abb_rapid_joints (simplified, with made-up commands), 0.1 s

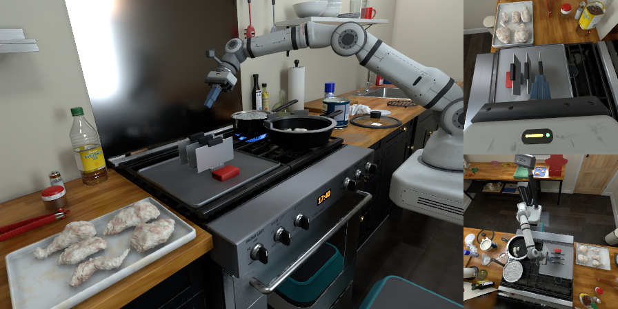R joints -25 49 48 41 66 -75, 698 448 1162, 2 67 -74, 100 -2 1, 0. Torso joints 536. Base. Camera -60 1055 1331, 69 -64 -35, -70 -71 -7
MoveAbsJ [-25.2,49.2,48.4,40.8,66.2,-75.3], v10, fine, tool0;
g_MoveTo 0.0;
Set_torso [535.8];
Set_base [0.0,0.0,0.0];

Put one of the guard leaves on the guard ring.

g_MoveTo 28.0;
